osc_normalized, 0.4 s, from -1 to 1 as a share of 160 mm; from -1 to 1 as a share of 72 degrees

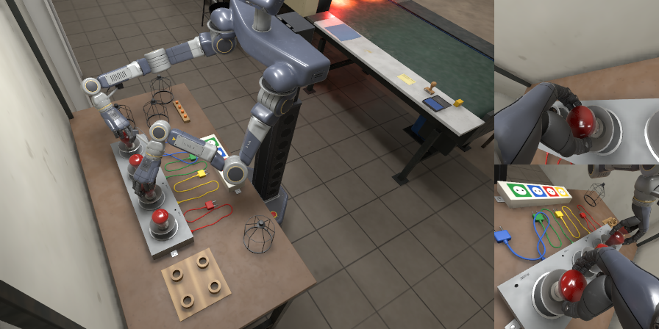R 576 -145 143, 0 0 -100, -40 92 0, 55, tips 15 12 125, 23 82 125, 6 82 125, -10 40 66, -21 39 59. L 576 147 142, 0 0 -100, -83 -55 0, 54, tips 15 -10 124, 24 -79 126, 6 -80 126, -10 -40 66, -21 -38 59. Base. Camera 610 877 1117, -34 -52 -78, -88 48 6

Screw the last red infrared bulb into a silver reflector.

[0.000, -0.002, -0.003, 0.000, -0.003, -0.575, 0.24, 0.004, 0.116, -0.018, -0.003, -0.062, -0.006, 0.000, -0.060, -0.011, 0.000, 0.000, -0.020, 0.008, -0.001, -0.018, -0.005, 0.002, 0.002, -0.004, 0.006, -0.574, 0.26, 0.007, -0.116, -0.012, -0.007, 0.038, -0.007, -0.001, 0.051, -0.014, 0.000, 0.000, -0.020, 0.004, -0.008, -0.022, 0.000, 0.000, 0.000]
